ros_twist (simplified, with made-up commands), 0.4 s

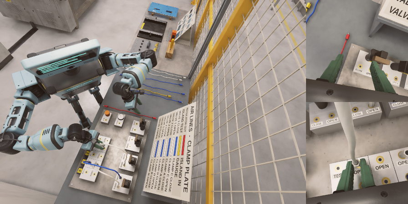R 569 -54 92, 42 38 -83, 68 -73 1, 15. L 518 247 231, 31 38 -87, 77 -64 0, 57. Base. Camera 888 -14 1062, -37 37 -85, 56 82 11

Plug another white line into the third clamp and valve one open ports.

right_twist: {linear: {x: 0.002, y: 0.000, z: -0.017}, angular: {x: 0.00, y: 0.00, z: 0.00}}
right_gripper: {position: 0.000}
left_twist: {linear: {x: 0.000, y: 0.000, z: 0.000}, angular: {x: 0.00, y: 0.00, z: 0.00}}
left_gripper: {position: 0.057}
cmd_vel: {linear: {x: 0.000, y: 0.000}, angular: {z: 0.000}}
